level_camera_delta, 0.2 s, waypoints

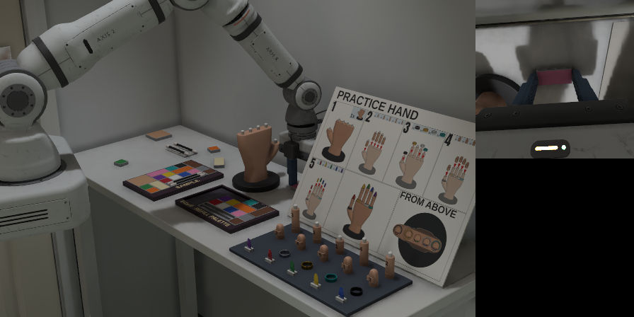R 125 719 1709, 0 100 0, 64 0 -77, 55. Base. Camera 737, -1 35 93, 100 4 0

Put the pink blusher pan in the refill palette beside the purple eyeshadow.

R500484500500500500498 B500500500
